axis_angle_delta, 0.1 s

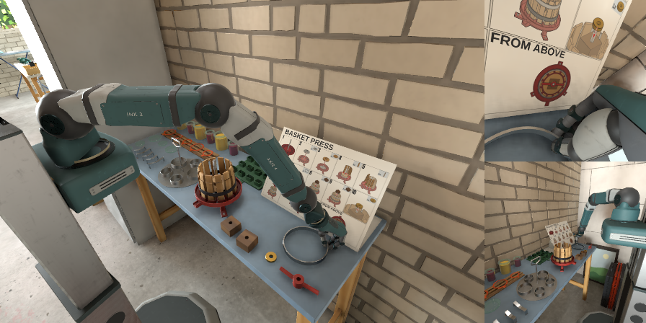R 445 -528 835, -1 10 -100, 52 -85 -9, 0, tips 15 41 124, 23 53 126, 6 53 125. Base. Camera -130 -664 1535, 65 53 -55, 59 -80 -7

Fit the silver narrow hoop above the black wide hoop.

position: 0.0 -0.1 0.7; rotation: 0.82 0.58 0.00 3.4; thumb: 0.1 1.3 -0.5; index: -0.2 -0.8 -0.3; middle: 0.0 -0.6 -0.3
base: 0.0 0.0 0.0
